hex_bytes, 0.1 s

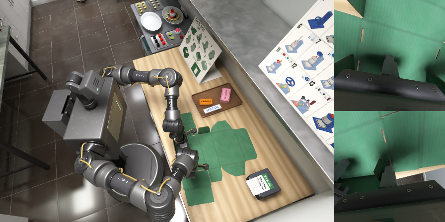R 14 1133 323, -6 99 10, 15 11 -98, 0. L 25 1166 474, 27 96 -3, 16 -7 -98, 0. Base. Camera 1183, -7 84 54, 100 9 0

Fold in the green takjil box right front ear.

7D678F8428057EE801FFF800800800800800800FF4800800800
